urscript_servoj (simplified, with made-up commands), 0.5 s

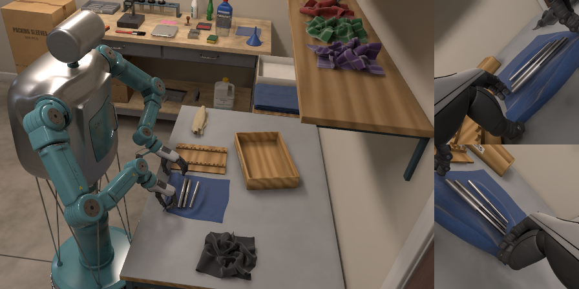R joints 40 34 -79 115 4 -77 77, 397 -99 827, 1 0 -100, 100 7 1, 1, tips 16 39 123, 21 54 124, 4 55 124. L joints 45 37 -97 116 -17 -78 96, 390 104 824, 26 -2 -97, -96 6 -26, 58, tips 15 -9 123, 21 -82 125, 4 -82 126. Torso joints 365. Base. Camera 673 -1177 1960, -7 80 -59, 99 13 6
right: servoj([0.7010, 0.6012, -1.3821, 1.9987, 0.0742, -1.3524, 1.3456])
right: rq_move(254)
right: set_thumb([0.016, 0.039, 0.123])
right: set_index([0.021, 0.054, 0.124])
right: set_middle([0.004, 0.055, 0.124])
left: servoj([0.7879, 0.6375, -1.6954, 2.0289, -0.2882, -1.3688, 1.6786])
left: rq_move(101)
left: set_thumb([0.015, -0.009, 0.123])
left: set_index([0.021, -0.082, 0.125])
left: set_middle([0.004, -0.082, 0.126])
set_torso([0.365])
set_base([0.000, 0.000, 0.0000])

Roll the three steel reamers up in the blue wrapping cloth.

right: servoj([0.6919, 0.6065, -1.3840, 2.0257, 0.0651, -1.3725, 1.3505])
right: rq_move(255)
right: set_thumb([0.017, 0.049, 0.119])
right: set_index([0.020, 0.046, 0.121])
right: set_middle([0.004, 0.052, 0.123])
left: servoj([0.7893, 0.6382, -1.6851, 2.0464, -0.2181, -1.3789, 1.6524])
left: rq_move(90)
left: set_thumb([0.014, -0.005, 0.125])
left: set_index([0.021, -0.083, 0.125])
left: set_middle([0.004, -0.081, 0.125])
